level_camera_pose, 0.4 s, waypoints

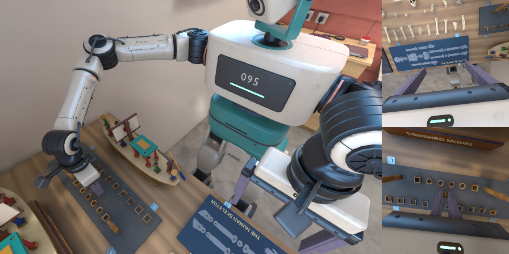R -310 613 276, -1 100 0, -77 0 64, 15. L 163 378 112, 0 100 0, -78 0 63, 128. Base. Camera 644, 2 72 69, 100 -3 0
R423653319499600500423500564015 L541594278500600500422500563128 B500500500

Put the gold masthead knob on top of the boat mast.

R432620335500600500423500564000
